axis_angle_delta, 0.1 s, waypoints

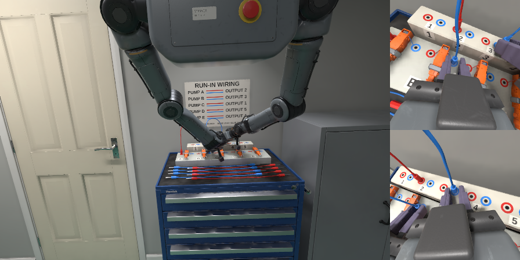R 655 -91 93, 73 39 -57, 47 -88 -1, 21. L 583 3 60, 80 19 -56, 23 -97 0, 21. Base. Camera -547 59 463, 97 2 -23, 1 -100 -5

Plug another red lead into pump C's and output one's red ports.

right position: 0.0 0.0 -0.1; rotation: -0.27 0.95 -0.17 0.6
left position: -0.2 0.1 -0.1; rotation: -0.42 0.78 -0.46 0.6
base: 0.0 0.0 0.0
